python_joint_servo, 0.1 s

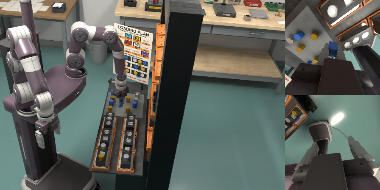R joints 26 -8 23 130 0 36 -26, 274 -290 360, 0 0 -100, -1 -100 0, 94. L joints 38 12 74 87 -6 8 -52, 269 358 129, 0 2 -100, -33 -94 -1, 25. Torso joints 735. Base. Camera 1048 -1012 1399, -33 72 -60, 88 46 7
right.servo_j([0.449, -0.146, 0.400, 2.264, 0.009, 0.626, -0.447])
right.gripper.move(0.094)
left.servo_j([0.669, 0.202, 1.285, 1.511, -0.103, 0.137, -0.905])
left.gripper.move(0.025)
torso.move(0.735)
base.move(0.000, 0.000, 0.000)

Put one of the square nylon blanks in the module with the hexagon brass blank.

right.servo_j([0.452, -0.150, 0.394, 2.263, 0.012, 0.638, -0.453])
left.servo_j([0.423, 0.165, 1.282, 1.600, -0.030, 0.091, -0.870])
left.gripper.move(0.000)
torso.move(0.732)
